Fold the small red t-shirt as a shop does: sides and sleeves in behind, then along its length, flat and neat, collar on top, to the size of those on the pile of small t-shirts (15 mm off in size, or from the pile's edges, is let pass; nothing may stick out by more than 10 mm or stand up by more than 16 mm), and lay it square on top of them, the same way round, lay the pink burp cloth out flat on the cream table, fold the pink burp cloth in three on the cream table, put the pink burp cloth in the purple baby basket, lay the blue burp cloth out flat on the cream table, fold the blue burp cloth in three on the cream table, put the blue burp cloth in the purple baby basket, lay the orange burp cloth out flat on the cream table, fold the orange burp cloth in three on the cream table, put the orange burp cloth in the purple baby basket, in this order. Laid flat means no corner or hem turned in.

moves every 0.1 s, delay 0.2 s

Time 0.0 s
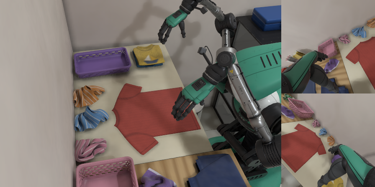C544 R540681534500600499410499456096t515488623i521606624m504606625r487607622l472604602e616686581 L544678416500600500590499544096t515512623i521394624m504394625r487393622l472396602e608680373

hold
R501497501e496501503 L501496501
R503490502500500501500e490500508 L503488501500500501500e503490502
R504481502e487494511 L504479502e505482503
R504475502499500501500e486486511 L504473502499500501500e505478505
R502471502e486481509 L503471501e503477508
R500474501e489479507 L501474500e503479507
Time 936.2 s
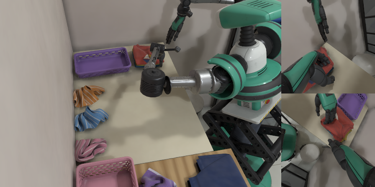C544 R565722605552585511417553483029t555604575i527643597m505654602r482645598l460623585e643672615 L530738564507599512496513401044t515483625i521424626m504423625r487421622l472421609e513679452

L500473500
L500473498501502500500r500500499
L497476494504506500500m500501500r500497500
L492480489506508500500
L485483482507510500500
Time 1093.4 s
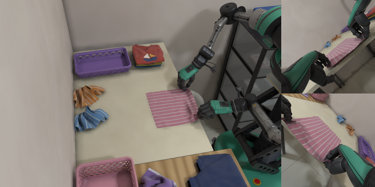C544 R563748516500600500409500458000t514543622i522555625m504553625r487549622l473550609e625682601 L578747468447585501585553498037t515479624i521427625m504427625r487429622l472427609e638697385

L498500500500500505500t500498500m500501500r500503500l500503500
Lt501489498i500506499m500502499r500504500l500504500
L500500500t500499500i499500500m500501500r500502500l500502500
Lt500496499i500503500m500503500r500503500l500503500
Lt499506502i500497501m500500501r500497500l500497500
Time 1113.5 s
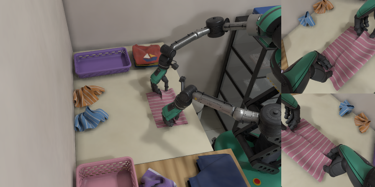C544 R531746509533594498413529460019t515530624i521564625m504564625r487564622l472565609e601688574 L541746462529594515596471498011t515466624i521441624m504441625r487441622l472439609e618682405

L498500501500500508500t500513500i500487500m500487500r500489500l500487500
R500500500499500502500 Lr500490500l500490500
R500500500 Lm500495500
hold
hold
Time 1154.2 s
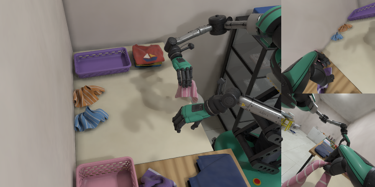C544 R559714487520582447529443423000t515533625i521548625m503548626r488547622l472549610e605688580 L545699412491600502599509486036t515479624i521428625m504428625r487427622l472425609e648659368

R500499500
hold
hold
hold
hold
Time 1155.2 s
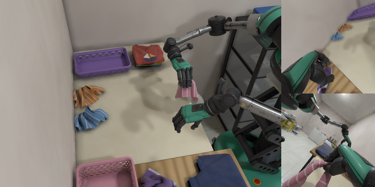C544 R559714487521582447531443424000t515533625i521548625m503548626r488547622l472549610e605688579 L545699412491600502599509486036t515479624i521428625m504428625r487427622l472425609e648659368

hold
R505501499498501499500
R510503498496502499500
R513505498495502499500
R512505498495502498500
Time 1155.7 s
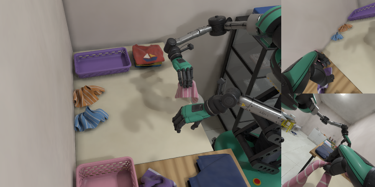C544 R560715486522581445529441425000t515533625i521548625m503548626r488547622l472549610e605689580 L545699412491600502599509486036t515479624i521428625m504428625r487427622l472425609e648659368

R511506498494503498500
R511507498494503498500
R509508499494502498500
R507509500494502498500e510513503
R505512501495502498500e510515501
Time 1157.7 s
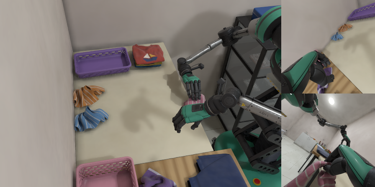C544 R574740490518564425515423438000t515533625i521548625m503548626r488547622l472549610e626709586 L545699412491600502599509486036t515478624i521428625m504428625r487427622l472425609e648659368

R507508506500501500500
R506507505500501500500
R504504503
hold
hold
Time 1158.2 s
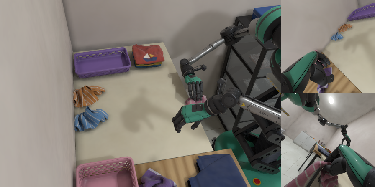C544 R577744493516564425513423437000t515533625i521548625m503548626r488547622l472549610e629709588 L545699412491600502599509486036t515478624i521428625m504428625r487427622l472425609e648659368

hold
hold
hold
hold
hold
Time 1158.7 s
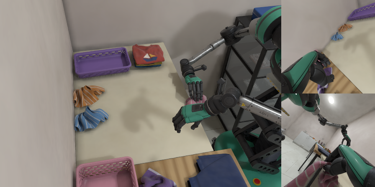C544 R577744493516564425513423437000t515533625i521548625m503548626r488547622l472549610e630709588 L545699412491600502599509486036t515479624i521428625m504428625r487427622l472425609e648659368

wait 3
R503496500
R507493501
R509490501499500500500e509500505
R509489500498500500500e510502504
R509488499498500499500e510502503
R508487499e508500505
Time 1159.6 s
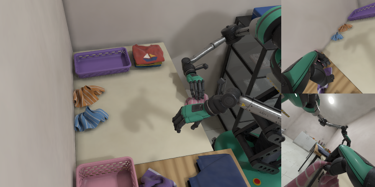C544 R580741494516564425513423438000t515533625i521548625m503548626r488547622l472549610e632709590 L545699412491600502599509486036t515478624i521428625m504428625r487427622l472425609e648659368

R508487499499500500500e505497505
R507488498499500500500
R505488497
R504491497
R502494498
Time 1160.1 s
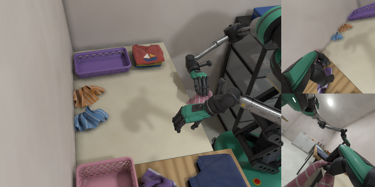C544 R584735493516562423513421439000t515533625i521548625m503548626r488547622l472549610e635708593 L545699412491600502599509486036t515478624i521428625m504428625r487427622l472425609e648659368

hold
hold
hold
hold
hold
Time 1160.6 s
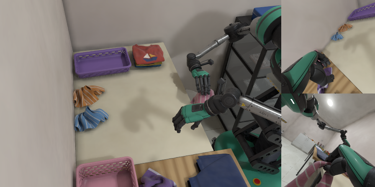C544 R585732492516562423512421440000t515533625i521548625m503548626r488547622l472549610e636707593 L545699412491600502599509486036t515478624i521428625m504428625r487427622l472425609e648659368

hold
hold
R495499499
R489499498
R486500498
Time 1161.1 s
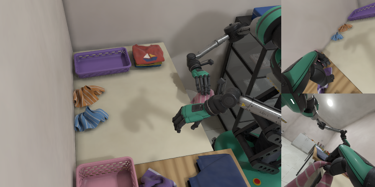C544 R585732492516562423512421440000t515533625i521548625m503548626r488547622l472549610e636707593 L545699412491600502599509486036t515479624i521428625m504428625r487427622l472425609e648659368

R486501498
R485501497
R484500497
R483501497
R482501497
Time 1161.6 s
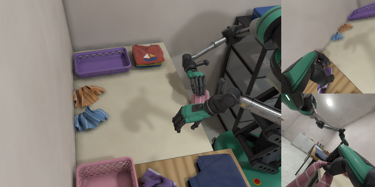C544 R578732491516562423513421440000t515533625i521548625m503548626r488547622l472549610e631710589 L545699412491600502599509486036t515479624i521428625m504428625r487427622l472425609e648659368

R481502497e486501489
R481502496
R480503496
R480503496501501500500
R480504496
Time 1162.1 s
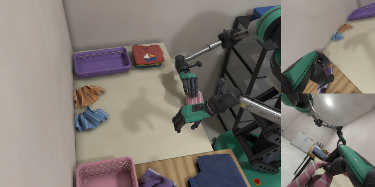C544 R568733489516562423513421440000t515533625i521548625m503548626r488547622l472549610e624712582 L545699412491600501599509486036t515478624i521428625m504428625r487427622l472425609e648659368

R481506496501500501500
R482507497502500501500
R483507497
R484507497
R485507497502500500500
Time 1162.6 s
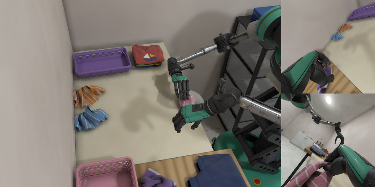C544 R558736486516563424513423438000t515533625i521548625m503548626r488547622l472549610e617712573 L545699412491600501599509486036t515478624i521428625m504428625r487427622l472425609e648659368

R486506497
R488506498502501501500
R489507498502501501500
R490506498
R494504498501500500500
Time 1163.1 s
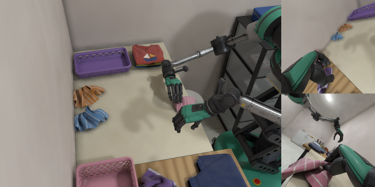C544 R550740485515565426513424436000t515533625i521548625m503548626r488547622l472549610e611711565 L545699412491600502599509486036t515479624i521428625m504428625r487427622l472425609e648659368

hold
Rt501514496
hold
hold
hold
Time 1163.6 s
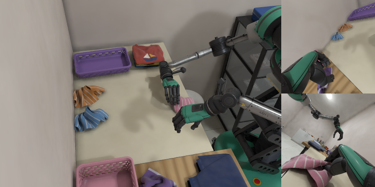C544 R547742484515567427513425435000t515533625i521548625m503548626r488547622l472549610e609710562 L545699412491600502599509486036t515478624i521428625m504428625r487427622l472425609e648659368

R498501499501500500500
R497502499
R496502498502500501500
R495502498
R495502498502500500500
R496502498
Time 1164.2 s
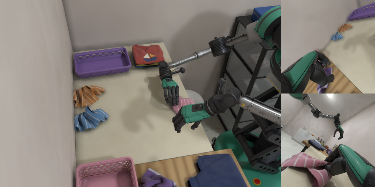C544 R545743484514568428514427433000t515533625i521548625m503548626r488547622l472549610e608710561 L545699412491600502599509486036t515479624i521428625m504428625r487427622l472425609e648659368

R497499497t501511497i499498499m501499499r500503500l499503500
R499497497t500509498i500504501m501503499r500505500l499505500
R500495499t500501499i500511501m500510499r500511500l500512500
R500495503t500505499i500507500m500506499r500506500l501505500
R499495506t500498500i500511499m500509500r500508500l500506500
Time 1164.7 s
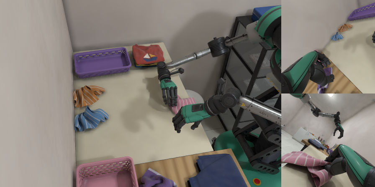C544 R544743482515569429514428432001t515534625i521550625m504551625r488551622l472553610e606709558 L545699412491600502599509486036t515479624i521428625m504428625r487427622l472425609e648659368

R499494509t500499500i500504499m500503500r500503500l500503500e499495507
R498493512t500493500i500507500m500507500r500508500l500508500e499494508
R498493515t500497500i500502500m500503500r500503500l501504500
R498492516t500492500i500507500m500507500r500507500l500507500
R497489516501500500500t500497500i500502500m500503500r500502500l500503500
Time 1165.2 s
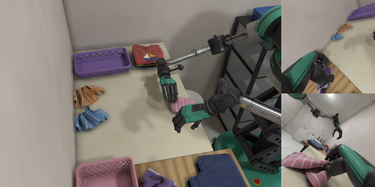C544 R543740487515569429514428432014t515533624i521562625m504561625r488562622l472564610e606707561 L545699412491600502599509486036t515479624i521428625m504428625r487427622l472425609e648659368

R499486515503503501500t500493500i500507500m500507500r500507500l500507500
R503484512505507501500t500497500i500502500m500503500r500503500l500503499
R505483511507509500500t500493500i500507500m500507500r500508500l500507499
R505482511507509500500t500497500i500502500m500502500r500502500l500502500
R505483510507510501500t500493500i500507500m500507500r500507500l500507500
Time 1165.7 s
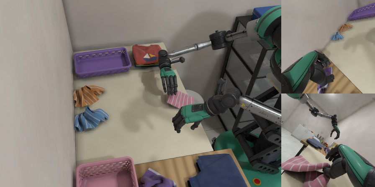C544 R543734494509573432510432428028t515525624i521568625m504569625r488569622l472571609e609706570 L545699412491600502599509486036t515478624i521428625m504428625r487427622l472425609e648659368

R506486508508511500500t500497500i500503500m500502500r500502500l500502500e515486530
R507490505508511499500t500495500i500505500m500505500r500505500l500505500
R507494503507512499500t500498500i500502500m500502500r500502500l500502500
R507498501506513498500t500497500i500503500m500503500r500502500l500503500
R507499500505515497500r500501500
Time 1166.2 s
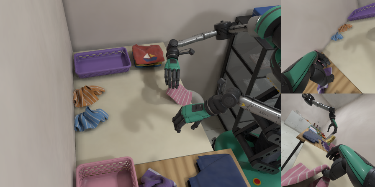C544 R545727499497582443494443418042t515518624i521575625m504576625r487576622l472578609e617700586 L545699412491600502599509486036t515478624i521428625m504428625r487427622l472425609e648659368

R508499500505516497500
R508499500505516496500r500501500
R508499499506516496500
R508499499506517496500r500501500l500501500
R508499499506517496500
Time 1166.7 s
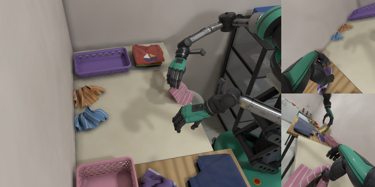C544 R549727500488588453468452418046t514516624i521577625m504578625r487578622l472580609e624692596 L545699412491600502599509486036t515478624i521428625m504428625r487427622l472425609e648659368

R508499498506517496500t501499500i500501500m500501500
R507499498505517496500
R507499497505517496500r500501500
R506500497505517496500
R505499496505516497500
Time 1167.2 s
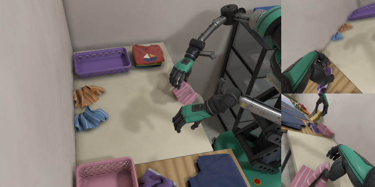C544 R553727499482593467441463428048t515515624i521578625m504578625r487578622l472581609e626683601 L545699412491600502599509486036t515478624i521428625m504428625r487427622l472425609e648659368

R505499496505515497500e493507493
R505499495505514497500l500501500
R505499494505514497500
R506499494504513497500
R505499494504512497500
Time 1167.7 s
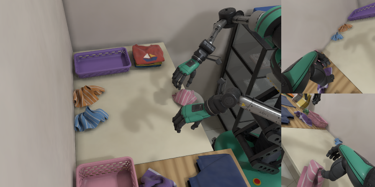C544 R556727498481596481421474444048t515515624i521578625m504579625r487579622l472581609e623687598 L545699412491600502599509486036t515478624i521428625m504428625r487427622l472425609e648659368

R505499494504511497500t500499500i500501500m500501500r500501500
R505500493504511497500
R505500494504510498500
R503500496
hold
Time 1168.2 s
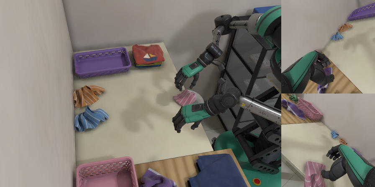C544 R559727495483598492410482461049t515515624i521579625m504579625r487580622l472581609e618693591 L545699412491600501599509486036t515479624i521428625m504428625r487427622l472425609e648659368

hold
hold
R501500503501500496500t500499500i500501500l500501500
R502500506503500491500m500501500r500501500l500502500
R502499508504500490500t500499500
R503499508504500490500t500498500i500501500m500502500r500502500
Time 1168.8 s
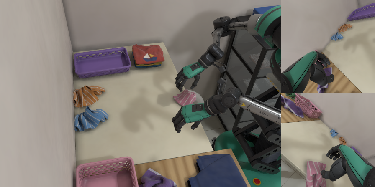C544 R559727495485599494408484463050t515514624i521579625m504579625r487580622l472582609e616695588 L545699412491600502599509486036t515478624i521428625m504428625r487427622l472425609e648659368

R503500509504500489500
R503501508504500488500t500498500i500502500r500502500l500501500
R502501508504500487500
R502502508505500486500t500498500i500502500m500502500l501502500
R502503508505500486500t500499500r500501500
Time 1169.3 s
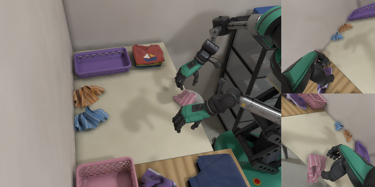C544 R561727499505600502407505463054t515512624i521581625m504581625r487582622l472583609e613693587 L545699412491600502599509486036t515479624i521428625m504428625r487427622l472425609e648659368

R502504506505500485500t500498500i500502500r500502500l500502500
R501504505506500485500l500501500
R500505503506500485500m500501500l500501500
R499505502504500487500
R500506501503500491500
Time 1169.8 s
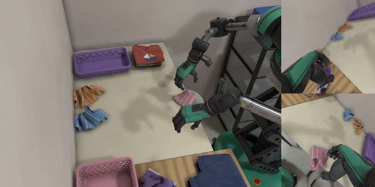C544 R563729504531594512412533465058t515510624i521583625m504583625r487584622l472586609e608693581 L545699412491600501599509486036t515478624i521428625m504428625r487427622l472425609e648659368

R500509500502500496500e496499496
R500512500
R500514501
R500515500500500500500
R501516500
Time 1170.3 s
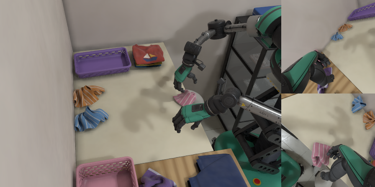C544 R563733504544588517418547467059t515510624i521584625m504584625r487584622l473587609e605693577 L545699412491600502599509486036t515479624i521428625m504428625r487427622l472425609e648659368

R501516500
R500516500
R500515500
R500509501
hold
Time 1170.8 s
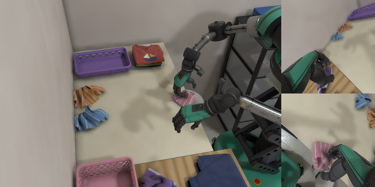C544 R563742504544588517418547467059t515510624i521584625m504584625r487584622l473587609e607696577 L545699412491600502599509486036t515478624i521428625m504428625r487427622l472425609e648659368

Ri500504501
hold
Ri500505501
hold
R501503501i500506500
R498503503501498499500
R495503506500495500500i500507500
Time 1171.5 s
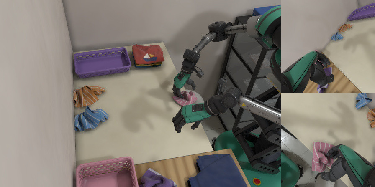C544 R563743504543589517418546467058t515510624i521582626m504584625r487584622l473587609e607696577 L545699412491600502599509486036t515478624i521428625m504428625r487427622l472425609e648659368

R493503508500493500500
R492502509500493500500i500507500
R491502508500493500500m500501501
R491502508500493501500i500507499
R491502507500493501500
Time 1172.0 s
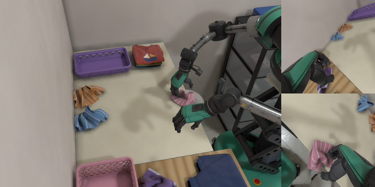C544 R559744507540589521421545459059t515510624i521584626m504584625r487584622l473587609e607696578 L545699412491600502599509486036t515478624i521428625m504428625r487427622l472425609e648659368

R490502507500492501500
R489502506499491501500i499505500
R488502506498490501500
R488502506498489501500
R488503505499489501500m500502500
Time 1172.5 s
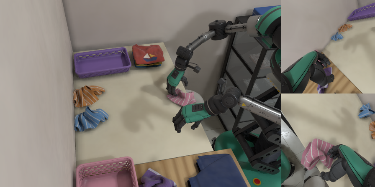C544 R554744510534591525427542446060t515510624i521585625m504584625r487584622l473587609e607695579 L545699412491600502599509486036t515478624i521428625m504428625r487427622l472425609e648659368

R487503505499488502500i500503500
R486503505498488502500
R486503504498488501500
R486503503498488501500
R487503502498488502500i500503500
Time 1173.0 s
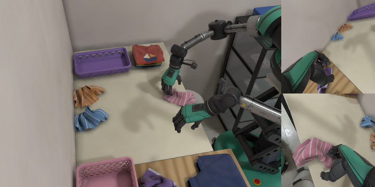C544 R546744513526593528439538431060t515510624i521586625m504584625r487584622l473587609e606694578 L545699412491600502599509486036t515478624i521428625m504428625r487427622l472425609e648659368

R486503502498488502500
R486503501498488501500i500502500
R486503501498489501500m501503500
R486503500498490501500
R486503500498490501500i500502501
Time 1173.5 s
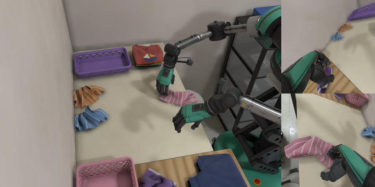C544 R539745513516594529454533417060t515510624i521585625m504584625r487584622l473587609e604694575 L545699412491600502599509486036t515478624i521428625m504428625r487427622l472425609e648659368

R487503500498491501500m500503501
R488503500498491501500
R488504499498492501500m499502501
R488504499498492501500
R488504499498492500500i499503499
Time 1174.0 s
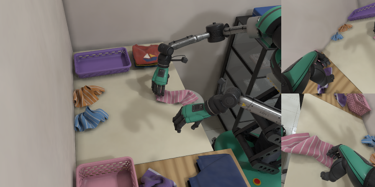C544 R531745513510596526469528409060t515510624i521584626m505585625r487584622l473587609e601694570 L545699412491600502599509486036t515478624i521428625m504428625r487427622l472425609e648659368

R488504499499493500500
R489504499499494501500
R490504499499494501500i500502500
R494503499499496500500
R498503500
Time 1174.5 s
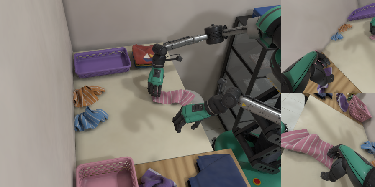C544 R525745512505597524480524405060t515510624i521585625m504584625r487584622l473587609e598693564 L545699412491600502599509486036t515479624i521428625m504428625r487427622l472425609e648659368

hold
Ri500501500m500504501
L500500501t500501500i500499500m500499500l500499500
L503501510499500499500
L506501519499501497500t500501500i500498500r500499500
L508501525499501496500t500501500i500499500
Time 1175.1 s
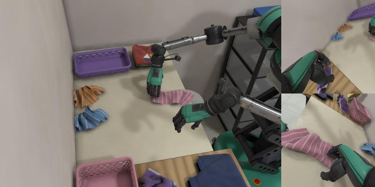C544 R524745512504597523483523404060t515510624i521585625m504584625r487584622l473587609e598693562 L545699413491600501599509486037t515479624i521428625m504427625r487427622l472425609e648659368

L508502526499501496500t500501500i500499500m500499500r500498500l500499500
Ri501500500 L508503526499501497500
Rm499504501 L508504526500501497500t500502500i500499500m500498500l500498500e491494507
L508505527500501496500i500499500e490495508
Rm499505501 L509506529499501496500t500502500i500498500r500498500l500498500
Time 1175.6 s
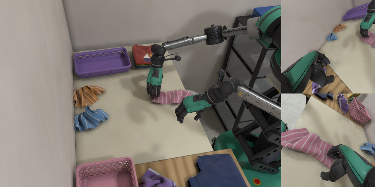C544 R524745512504597523482523404060t515510624i521585625m504584625r487584622l473587609e598693562 L550700426497600500599503484039t515480624i521426625m504426625r487425622l472423609e644658371

Ri500500501 L509508530499501495500m500499500
L509509530499501495500t500502500i500498500m500498500
Ri499500500m500505501 L509510531499501495500l500499500
L509511531499501495500t501502500i500498500m500498500r500498500l500498500
L508512532499501495500e484498516
